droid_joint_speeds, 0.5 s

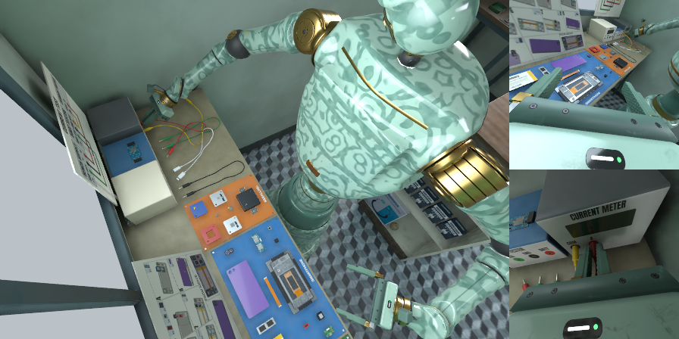R joints 23 55 -47 50 -1 11 -116, 508 -578 44, 84 -5 -54, -6 -100 0, 10. L joints -46 40 25 111 -71 66 -114, 262 330 176, 54 -79 -29, -82 -58 3, 110. Torso joints 479. Base. Camera 536 182 961, -29 -34 -90, -84 54 7

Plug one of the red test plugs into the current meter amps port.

[-0.06, 0.05, 0.02, 0.09, 0.02, -0.04, 0.02, 1.00, -0.01, 0.00, 0.01, 0.00, 0.00, 0.01, -0.01, 0.00, 0.000, 0.000, 0.000, 0.001]
